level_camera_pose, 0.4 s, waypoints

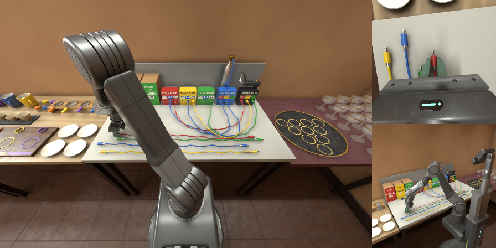R -426 585 487, -42 91 0, 0 0 100, 14. Base. Head 0 46. Camera 600, 0 72 70, 100 0 0
R393646372458591500500500600014 B500500500 E500500

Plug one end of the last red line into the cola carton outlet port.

R394634374459591509523500597000
